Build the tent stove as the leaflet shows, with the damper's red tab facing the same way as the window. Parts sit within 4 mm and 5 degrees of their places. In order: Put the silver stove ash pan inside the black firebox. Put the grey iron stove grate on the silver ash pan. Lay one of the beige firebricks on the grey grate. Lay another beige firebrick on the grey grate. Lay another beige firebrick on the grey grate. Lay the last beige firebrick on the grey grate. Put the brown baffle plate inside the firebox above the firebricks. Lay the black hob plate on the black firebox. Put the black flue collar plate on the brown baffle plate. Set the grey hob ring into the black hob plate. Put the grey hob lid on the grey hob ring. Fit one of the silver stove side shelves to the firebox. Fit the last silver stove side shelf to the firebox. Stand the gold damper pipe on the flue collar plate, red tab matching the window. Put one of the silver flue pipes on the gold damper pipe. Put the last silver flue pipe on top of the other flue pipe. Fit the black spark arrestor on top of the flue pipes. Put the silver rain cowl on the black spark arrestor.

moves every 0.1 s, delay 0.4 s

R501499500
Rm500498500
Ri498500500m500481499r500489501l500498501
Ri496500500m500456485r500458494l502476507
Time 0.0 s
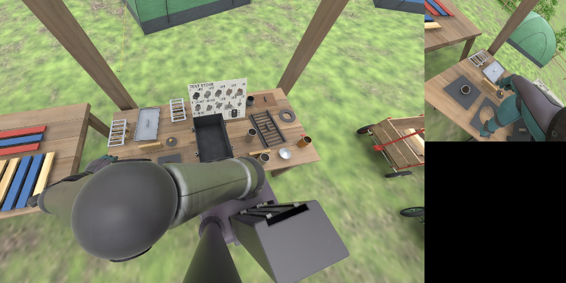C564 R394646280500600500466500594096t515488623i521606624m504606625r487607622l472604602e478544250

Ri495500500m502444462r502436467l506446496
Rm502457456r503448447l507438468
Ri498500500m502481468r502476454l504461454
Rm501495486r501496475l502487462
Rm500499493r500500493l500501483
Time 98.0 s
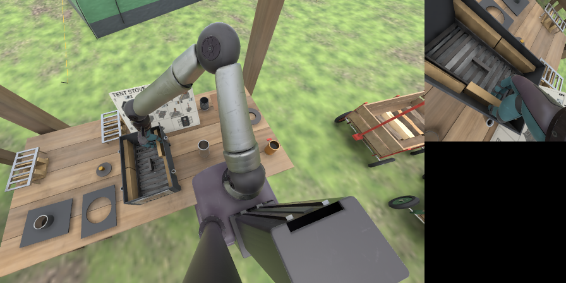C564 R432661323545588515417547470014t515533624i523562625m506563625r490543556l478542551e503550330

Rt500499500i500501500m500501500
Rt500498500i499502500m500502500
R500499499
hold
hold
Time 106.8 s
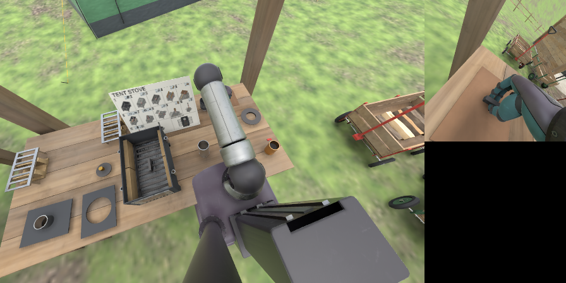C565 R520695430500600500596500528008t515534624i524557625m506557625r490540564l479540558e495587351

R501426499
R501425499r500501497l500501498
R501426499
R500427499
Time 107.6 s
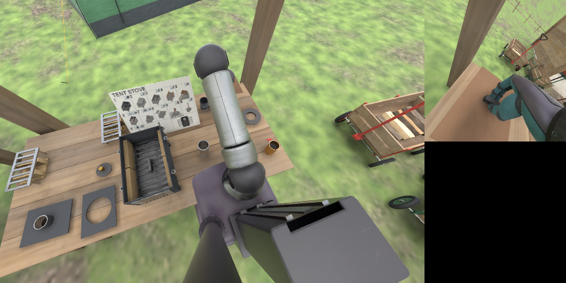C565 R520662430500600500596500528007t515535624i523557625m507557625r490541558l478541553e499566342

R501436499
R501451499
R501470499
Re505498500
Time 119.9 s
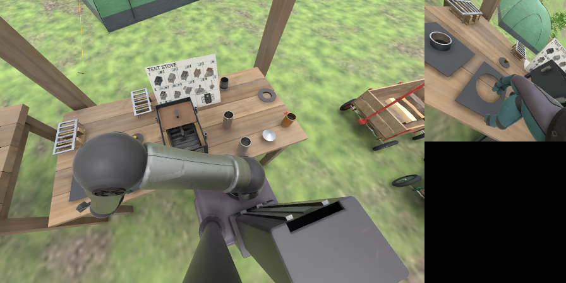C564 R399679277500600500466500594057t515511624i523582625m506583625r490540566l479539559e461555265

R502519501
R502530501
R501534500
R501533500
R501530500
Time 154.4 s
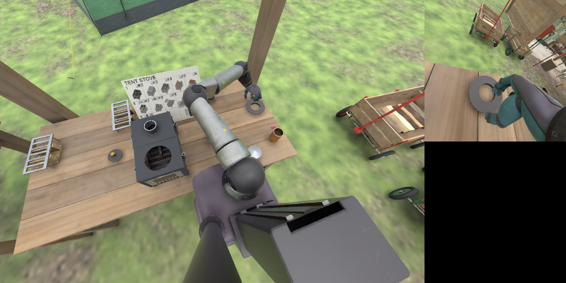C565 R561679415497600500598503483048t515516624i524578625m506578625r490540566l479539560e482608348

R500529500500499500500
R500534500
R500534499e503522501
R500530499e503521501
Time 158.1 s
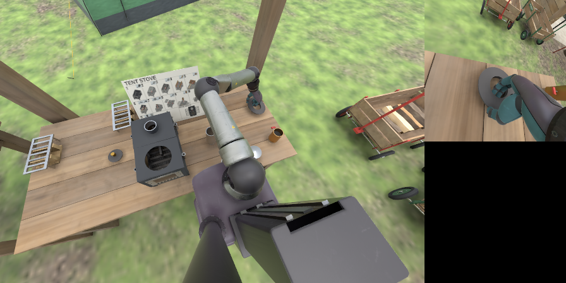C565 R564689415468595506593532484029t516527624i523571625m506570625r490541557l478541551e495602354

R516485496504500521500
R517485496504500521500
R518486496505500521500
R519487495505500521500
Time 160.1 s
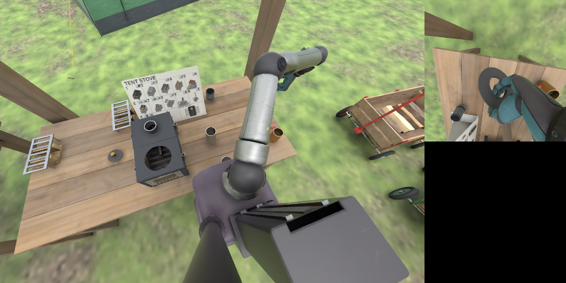C565 R579644413411542516541591493028t514529623i523572625m507571625r490543556l478542551e545577351

hold
hold
hold
hold
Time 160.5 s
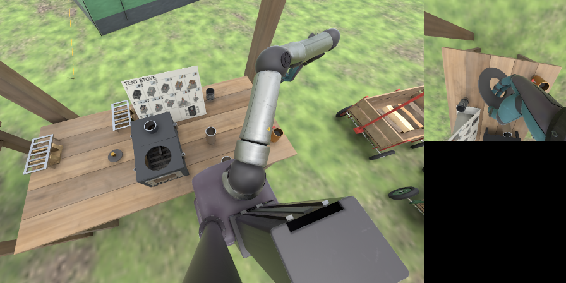C565 R579630413411542516541591493028t515529623i523573625m506571625r490543556l478542551e544572349

hold
R499499498
R498499498
hold
R498499498
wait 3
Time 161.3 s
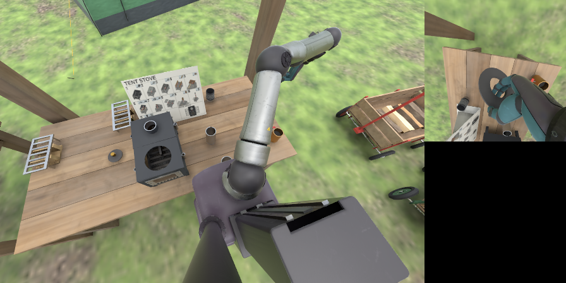C565 R579630412410542516541591493028t515529623i523573625m506571625r490543556l478542551e544572349

B500501500
B499505500
B497511500
B495519500
B493526500
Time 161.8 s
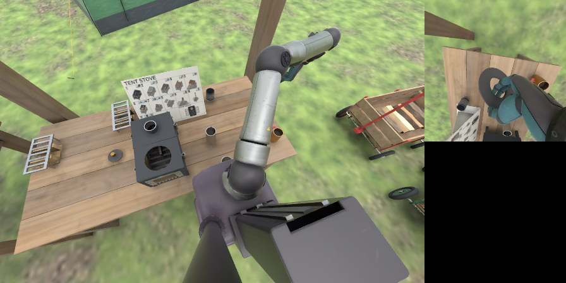C565 R579630412411542516541591493028t515529623i523573625m506571625r490543556l478542551e544571349

B491533500
B490540500
B489546500
B487551500
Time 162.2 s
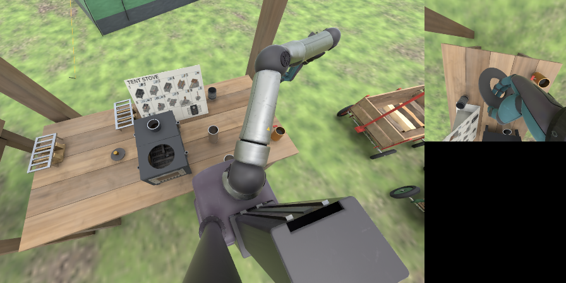C565 R578630412410542516541591493028t515529623i523573625m506571625r490543556l478542551e544571349

B486556500
B485561500
B484564500
B483567500
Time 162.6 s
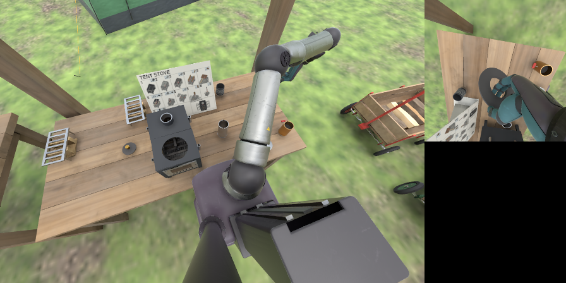C565 R578630412411542516541591493028t515529623i523573625m506571625r490543556l478542551e546571350

B482569500
Rt501519494i500490498 B482570500
B482570500
B483569500
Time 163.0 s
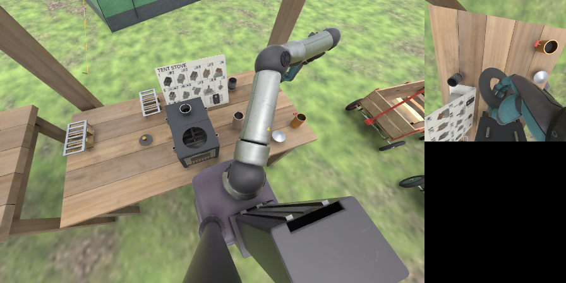C565 R579630412411542516541591493028t515529623i523573625m506571625r490543556l478542551e547571351

B483568500
B483567500
B483564500
B485560500
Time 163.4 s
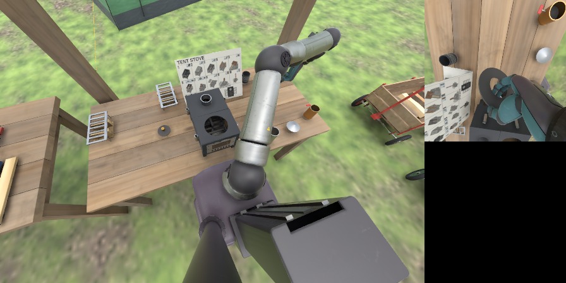C565 R579630412411542516541591493028t515529623i523573625m506571625r490543556l478542551e547571351

R500498499 B486556500
B487551500
B488546500
B490540500
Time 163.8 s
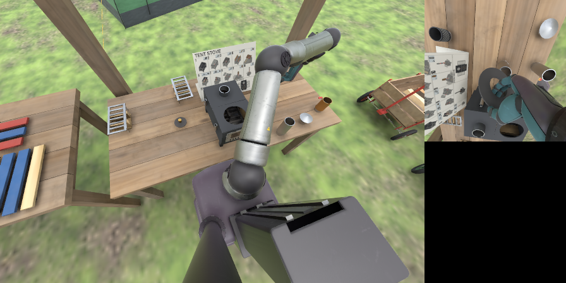C565 R579630412411542516541591493028t515529623i523573625m506571625r490543556l478542551e547571351

B492533499
B494526500
B496519500
B497511500
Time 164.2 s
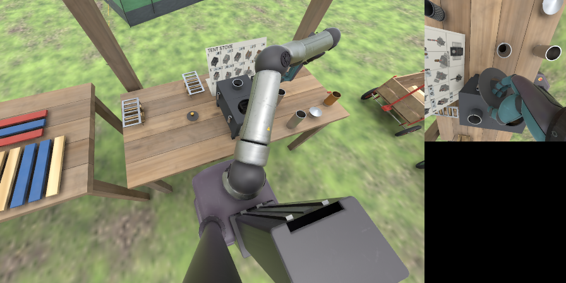C565 R579630412411542516541591493028t515529623i523573625m506571625r490543556l478542551e546571350

hold
hold
hold
hold
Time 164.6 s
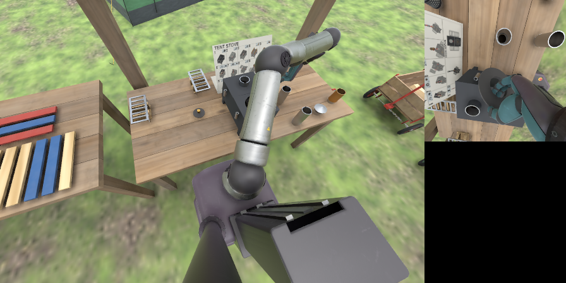C565 R579630412411542516541591493028t515529623i523573625m506571625r490543556l478542551e544571349

hold
R498489497500499500500
R497480493500497500500
R490473482500491500500
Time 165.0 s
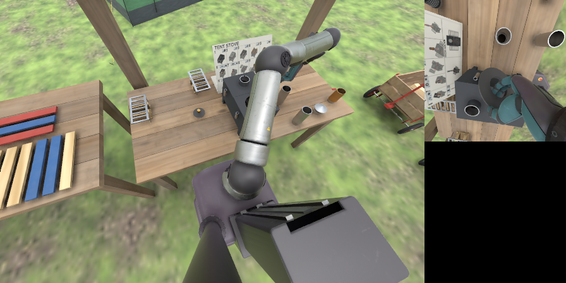C565 R579630412411542516541591493028t515529623i523573625m506571625r490543556l478542551e544571348

R484472470500484499500
R477476459500478499500e482470484
R473481452500475499500
R471487450500473500500
R472492451500474500500
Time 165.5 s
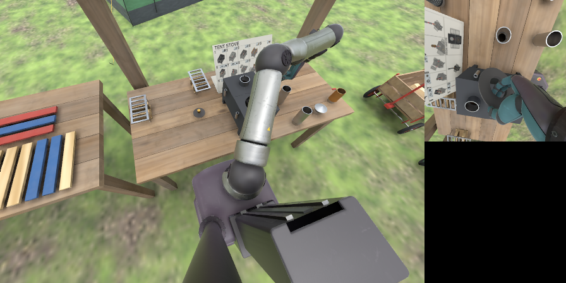C565 R578626410410541513541591494028t515529623i523573625m506571625r490543556l478542551e543569347

R476495458500477500500
R481496467500482500500
R488497479499488499500
R494498489
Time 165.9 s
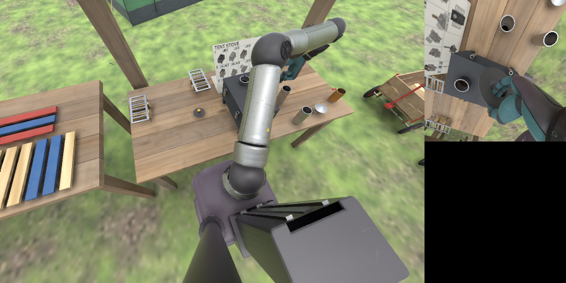C565 R570619396410542490542591505028t515529623i523573625m506571625r490543556l478542551e537559342

hold
hold
hold
hold
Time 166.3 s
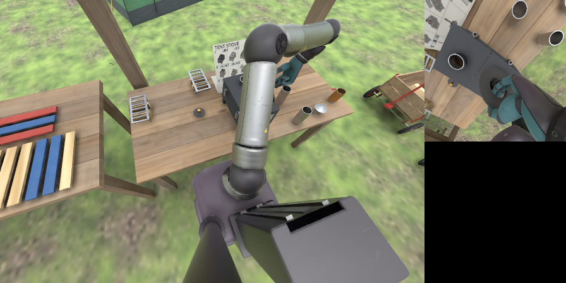C565 R564618384414542471540591514028t515529623i523573625m506571625r490543556l478542551e531553338

hold
hold
R501498500
hold
R501499499501500500500
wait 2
R500498499
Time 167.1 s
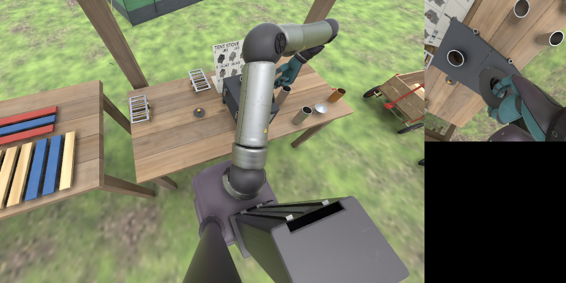C565 R564618383415542469540591514028t515529623i523573625m506571625r490543556l478542551e530553338

R500499499
R499502499500499497500
R497506499501498495500
R496510500501498494500
R496511499501498494500
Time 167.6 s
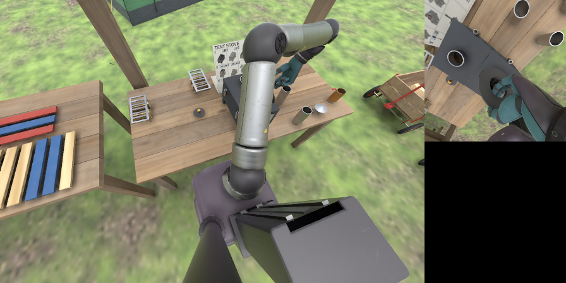C565 R564618383415542469540591515028t515529623i523573625m506571625r490543556l478542551e530553338

R498511499501499495500
R498510499501499495500
R493510497503500492500e481496496
R486509495505501487500e468489488
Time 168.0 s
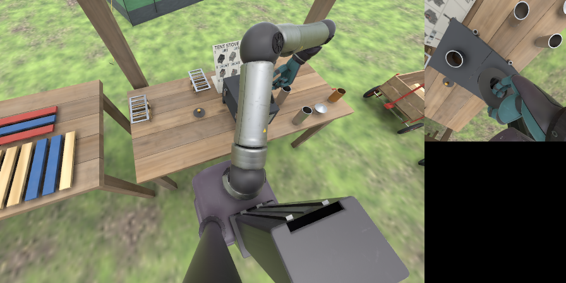C565 R563621383417546468543589516028t515529623i523573625m506571625r490543556l478542551e528553338

R481510492507501483500
R479511491508501481500
R479513491509501480500
R479515491509501479500
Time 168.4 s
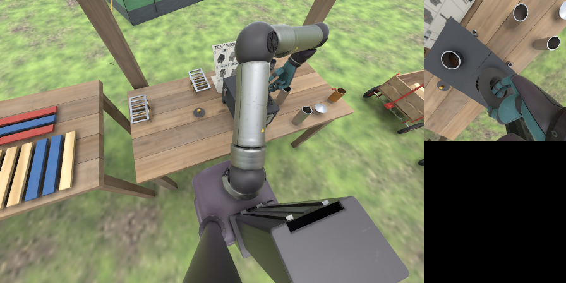C565 R562625383421552468549585518028t515528623i523573625m506571625r490543556l478542551e525553337

R481516492509501478500
R482517492508501477500
R483519493508500476500e452500473
R484520494508500476500e450506476
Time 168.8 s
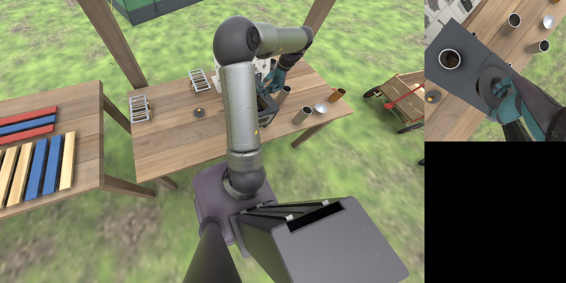C565 R556630381433570475566571525028t515528624i523572625m506570625r490543556l478542551e512547330

R486522494509500476500
R488522495509500476500t502522493i501492498
R490522495508500477500
R492520496507500478500
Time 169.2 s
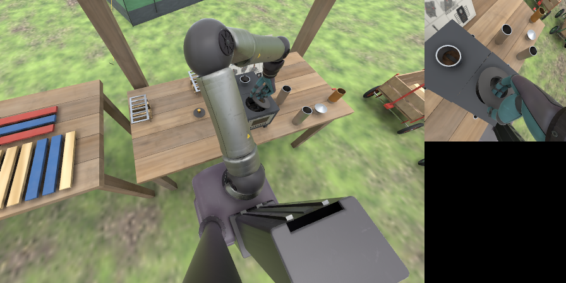C564 R550637379456589484583546531028t515527624i523571625m506570625r490543556l478542551e493544318

R494517497507500481500
R496514498505500485500
R498508499504500491500
R500504499
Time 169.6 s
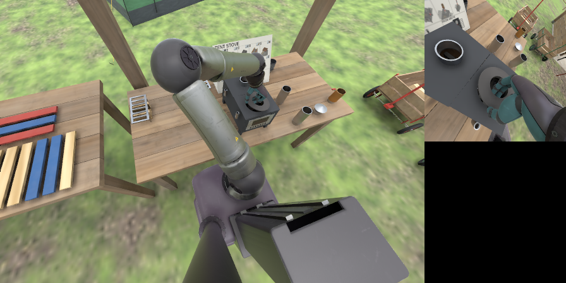C564 R548644378478597492591523534029t515527624i524571625m506570625r490543556l478542551e482548313

hold
hold
hold
R501500499
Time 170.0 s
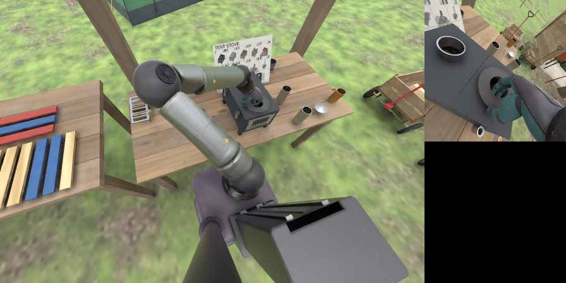C564 R547649378494600498594507534029t515527624i524571625m506570625r490543556l478542551e470557310

R502499499
hold
Rt501517495i500494499m499489496
Rt500506499i500498500m500496499
Rt500499500i500501500m500501500
Rt500497500i500503500m500503500
Rt500495500i500505500m500505500
Rt500492500i500506500m500506500r500498503l500499504
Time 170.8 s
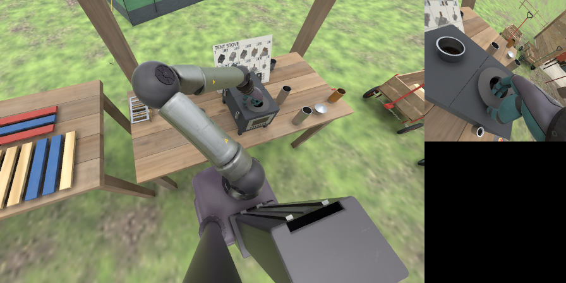C564 R547649377494600498594506535029t516527624i524571625m506570625r490543556l478542551e469557309

Ri500502500m500503500r501497504l500499503
Ri499499500r500499505l501498506
Rr500499503l500500503
Rr500500502l500500503
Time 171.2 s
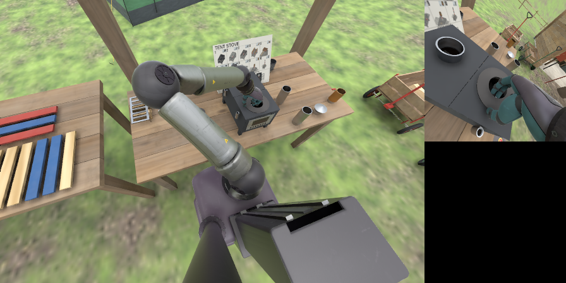C564 R547649377494600498594506534037t516523624i524576625m506574625r490543556l478542551e469557309

Rr500500502l500500502
Ri500501500r500500502
Rr500500502
Rr500500502l501500501
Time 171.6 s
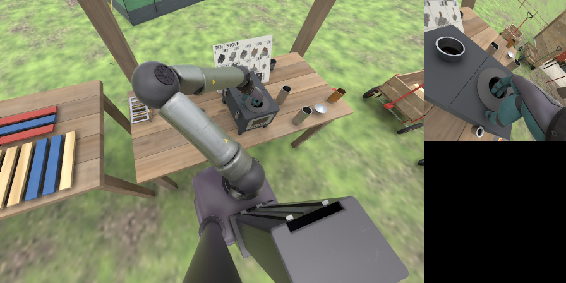C564 R547649377494600498594506534043t516518624i524576625m506576625r490540562l478540557e469557309

Rr500500502
Rr500500502
Rl500499501
R502500500
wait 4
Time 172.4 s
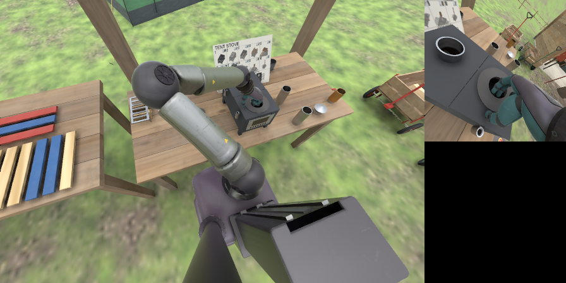C564 R547649377494600498594506534044t516518624i524577625m506576625r490540566l479539559e469557309

R500486500500499500500
R496474501500496500500t499505500i500496500m500496500
R482471506500484499500
R465480511500470499500
R452493515500459499500t500502500i500500501m500499500
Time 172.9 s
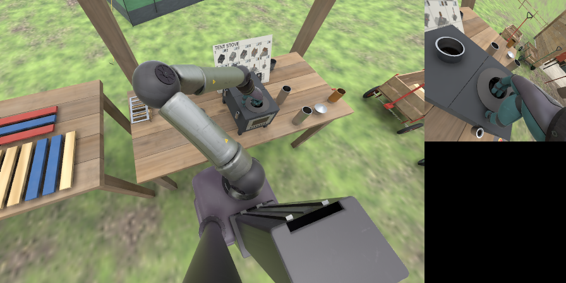C564 R548649378494600498594506535044t516518624i524577625m506576625r490540566l478539560e469557310

R446503517501454499500t501510498i500496500m500496499r500500498l500501498
R444510518501452499500t501503500i500499500m500499500r499500500l501500500
R443514518502452499500t501511498i500494499m500494499r500500498l501500498
R446517517502455500500t500494501i500501500m500501501r500500501l500500501e554473506
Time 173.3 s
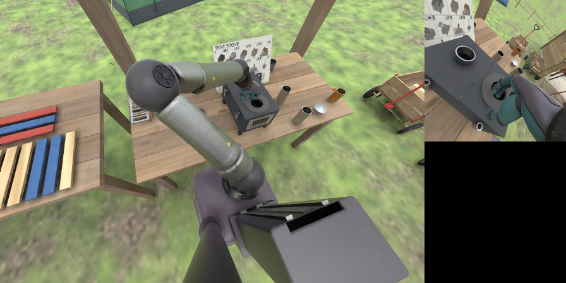C564 R539641381496600497582505558035t515522624i524573625m506572625r490540566l478539560e473549300

R450519516502458500500i500501500m500502501l500500501
R455520515502462500500t499492501
R459522514502465500500
R461523513502467501500
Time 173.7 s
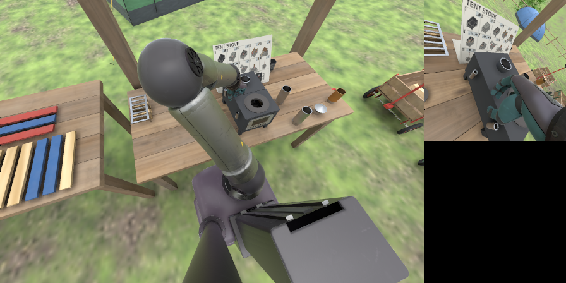C564 R523645385499600496547504588024t516530623i524569625m506568624r490540565l479539558e484540297

R462525512501467501500
R461526513501466501500
R459528513501465502500
R455531515501462502500
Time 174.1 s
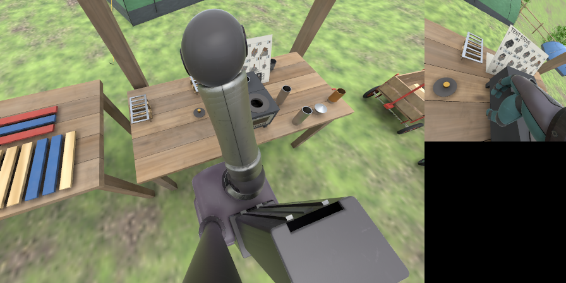C564 R508652390501600497506503600034t515522624i524571625m506571625r490540566l479539560e500534303

R450535516501459503500
R450535517501459503500
R455532515501462503500
R467524511501472503500
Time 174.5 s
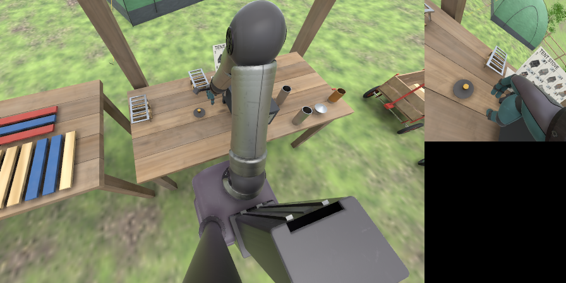C564 R495661394503600498468503595034t515522624i524571625m506571625r490540566l479539560e519537317

R482515506501483502500
R493507502
hold
hold
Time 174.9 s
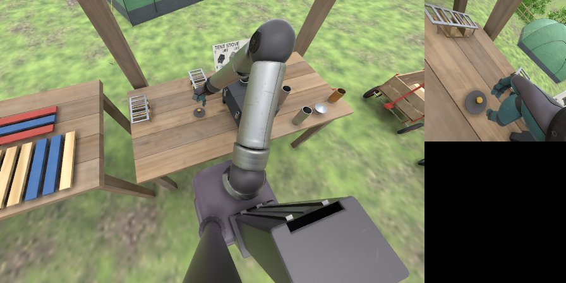C565 R479672399502600500430501572034t515522624i524572625m506571625r490540566l479539560e534550335

hold
hold
R500501499
R500509499
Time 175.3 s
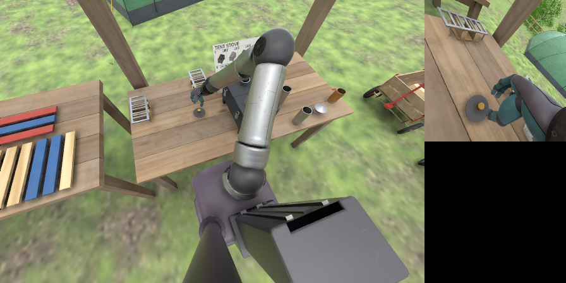C565 R476674400501600501423500564034t515522624i524572625m506571625r490540566l479539560e538557340

R500518498
R500528498499500501500
R500533499
R500532499
R500529499
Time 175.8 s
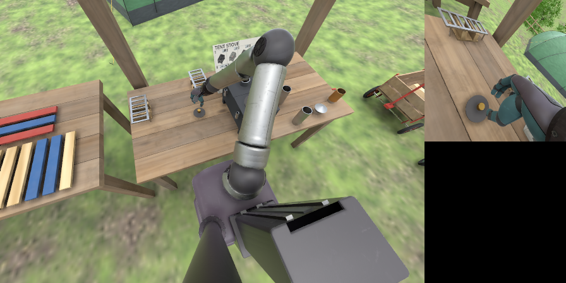C565 R476675400500600500423500564034t515522624i524572625m506571625r490540566l479539560e539558341

R501523499
R501518499
R501511500
hold
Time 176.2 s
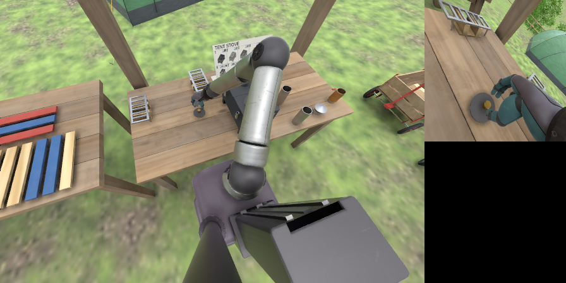C565 R475685400499600499423500564034t515522624i524572625m506571625r490540566l479539560e540565346

hold
hold
hold
Rt500505500i500496500m500495500
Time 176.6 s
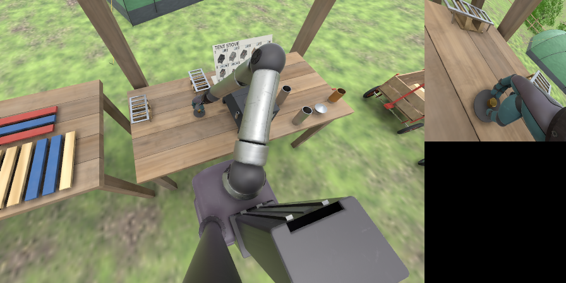C565 R476691400499600499423500564034t515522624i524572625m506571625r490540566l479539560e541570349

hold
R500499499m500495500
Rt500504500i500496500m500495500
Ri500496500m500495500
Rt500503500m500495500
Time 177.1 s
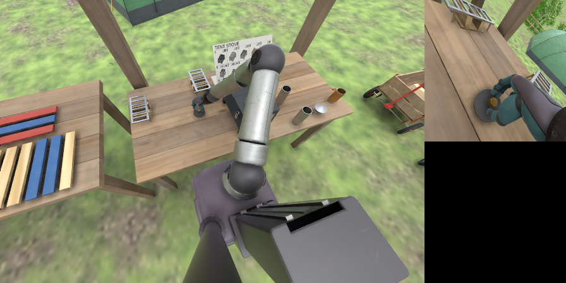C565 R476692400499600499423500564030t515524624i524570625m506569625r490540566l479539560e541571349

Rt500504500i500496500m500495500
Rt500501500i500496500m500495500
Rt500499500i500496500m500500499
Ri500496500m500500499
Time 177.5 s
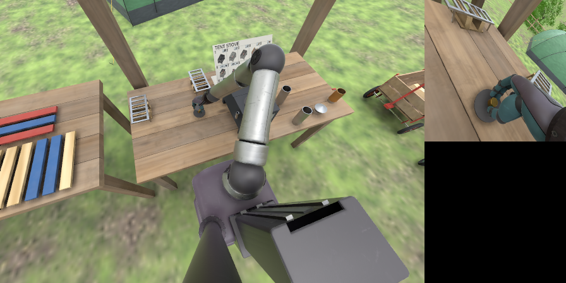C565 R476692400499600499423500564020t515529624i524565625m506563625r490540566l479539560e541571349

Ri500496500
Rt501511497i499497499m500494498r500500499l500500499
Rt502520494i499494497m499490496r500500497l501500497
Rt501515496i499496498m499493498
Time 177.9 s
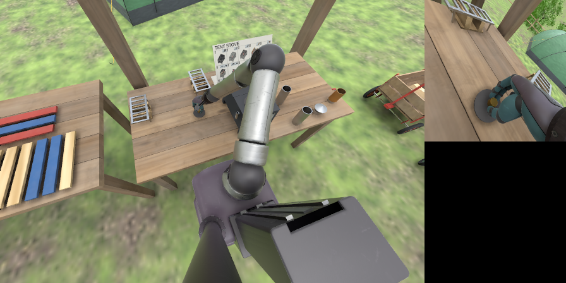C565 R475692400499600499423500564018t515528624i524561625m506561626r490540566l479539560e541571349

R501492499t501516496i499494498m499493498r500500497
R501480499t501517495i498492498m500491497r500500497l501500497
R507465498t501518494i498491497m500490496
R516451496500500499500t501520493i498489496m500488494r500500497
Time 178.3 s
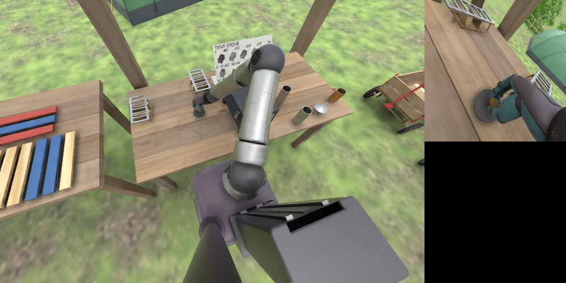C565 R476692400499600499423500564014t516531624i524560625m506559625r490540564l479539558e541571349

R527444494t502523491i498488495m499487493r500500497l500500498
R535442491499500498500t502526490i498487495m499486493l500500498
R540443490498500498500r500501497
R542444489498500498500l500501498e514461456
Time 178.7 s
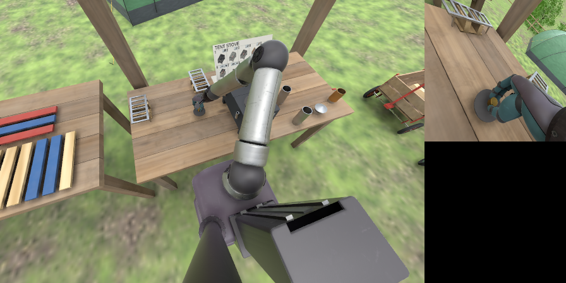C565 R477686399499600500423500564014t516531624i523560625m506559626r490540561l479539555e541567347

R542444489498500498500e512464455
R542445489498500498500e510467454
R542445489498500498500r499501499l500501499
R543446489498500498500
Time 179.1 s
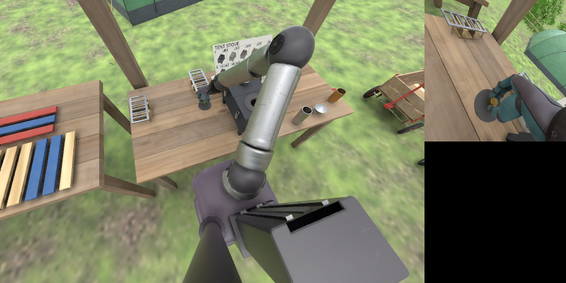C565 R489665397502600498423502564013t516532624i524560625m505559625r490541557l479539552e548550332

R548453488498500498500
R554464487498500498500t501525490r500502499l500501500
R560476486498500497500
R565486485497500497500
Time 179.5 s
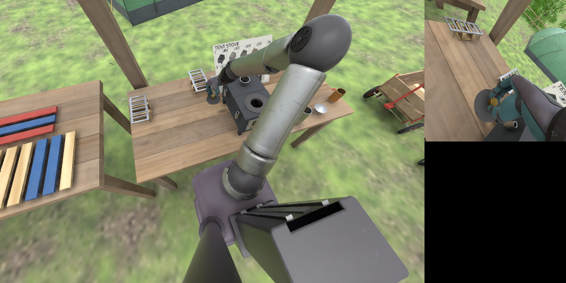C565 R503648394504600497424505564013t516532624i524560625m505559625r490541556l478541551e551540316

R566491484497500497500
R567494484497500497500
R567495483498500497500
R567495483498500497500
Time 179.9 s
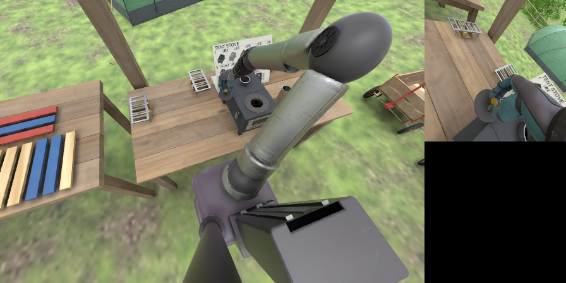C564 R519639391506600495424508564013t515532624i524560625m505559625r490543556l478542551e554536308

R562497484498500497500
R553500487
R538502490498500498500
hold
